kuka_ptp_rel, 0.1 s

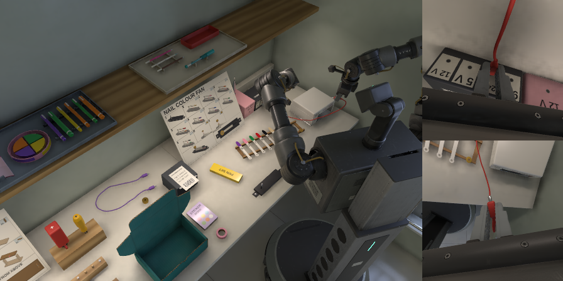R joints 149 14 -112 123 -59 32 -33, 417 -103 1018, 23 -2 -97, 75 -63 19, 11. L joints 109 0 -131 74 -56 1 -163, 697 114 789, 44 13 -89, -49 86 -12, 11. Torso joints 558. Base. Camera -581 757 2030, 65 -17 -74, -25 -97 0

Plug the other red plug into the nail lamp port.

R: GRIP(0.0)
L: PTP_REL {A1 -0.02, A2 -0.01, A3 -0.03, A4 -0.14, A5 0.03, A6 0.07, A7 -0.10}
L: GRIP(0.4)
